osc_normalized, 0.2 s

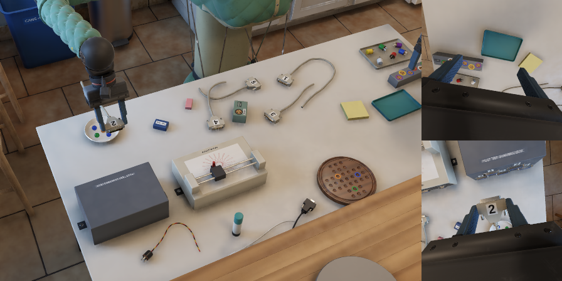R 606 -784 182, 34 0 -94, -1 -100 0, 54. L 781 216 201, 0 0 -100, 0 -100 0, 110. Camera 1605 -1053 1283, -57 33 -75, 46 89 5

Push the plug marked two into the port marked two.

[-0.099, -0.264, -0.014, -0.004, -0.001, -0.001, 0.20, 0.000, -0.003, 0.000, 0.000, 0.000, -0.001, -1.00]
